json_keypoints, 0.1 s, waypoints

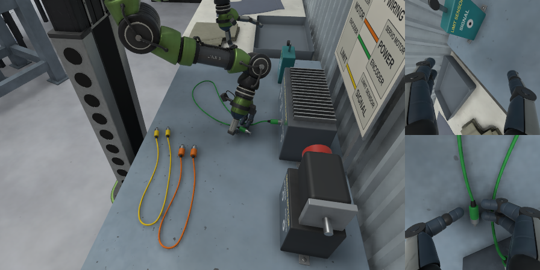R 455 -150 7, 4 8 -100, 45 89 9, 27, tips 0 -23 130, 12 22 131, -12 22 131. L 431 270 145, 70 10 -71, -64 -35 -68, 126, tips 0 75 145, 12 -74 147, -12 -74 147. Base. Camera 464 -812 645, -16 68 -71, 98 19 -4
{"right": {"points": [450.2, -160.1, 126.0, 444.2, -171.5, 4.4, 465.4, -129.4, 8.6], "thumb": [0.0, -22.6, 129.8], "index": [11.5, 21.9, 131.2], "middle": [-11.5, 21.8, 131.1]}, "left": {"points": [347.7, 258.3, 229.7, 384.6, 244.9, 94.8, 478.3, 296.1, 194.5], "thumb": [0.0, 75.2, 145.4], "index": [11.5, -74.1, 146.5], "middle": [-11.5, -74.1, 146.5]}, "base": [0.0, 0.0, 0.000]}

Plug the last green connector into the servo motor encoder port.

{"right": {"points": [451.2, -156.6, 119.3, 445.5, -167.8, -2.3, 466.5, -125.9, 2.0], "thumb": [0.0, -22.5, 129.8], "index": [11.5, 21.9, 130.7], "middle": [-11.5, 21.7, 131.2]}, "left": {"points": [346.3, 258.9, 228.5, 383.7, 245.6, 93.8, 476.9, 297.1, 193.9]}, "base": [0.4, 0.2, 0.000]}
